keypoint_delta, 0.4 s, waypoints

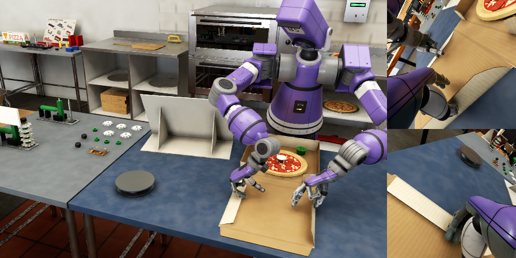R 190 740 1047, 17 98 -4, -94 17 30, 50, tips -18 -23 110, 20 41 117, 5 43 114, -10 41 65. L 426 716 966, -3 95 -32, 95 -7 -30, 55, tips 19 -45 122, 22 -113 121, 4 -115 124, -10 -44 55. Base. Camera 1570, 0 41 91, 100 -1 0

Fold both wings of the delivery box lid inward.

R499514501514498497488503506t499498499i498517507m497512508r500500500 L496511499454509514483492510t502482491i500500500m500500500r500501501 B500500500
